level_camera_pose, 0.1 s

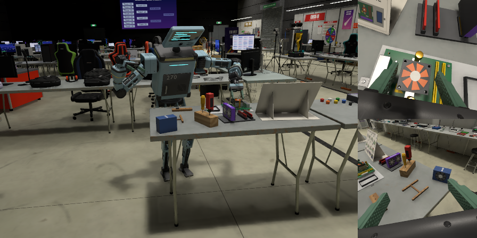R -316 255 2064, 74 36 -56, -54 -18 -82, 110. L 473 507 2137, 7 76 -65, -99 -1 -11, 71. Base. Camera 611, -1 30 95, 100 2 0
R421564766574536444446482418110 L618627784507576435401499489071 B500500500

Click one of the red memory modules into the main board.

L618622783507576435401500489071
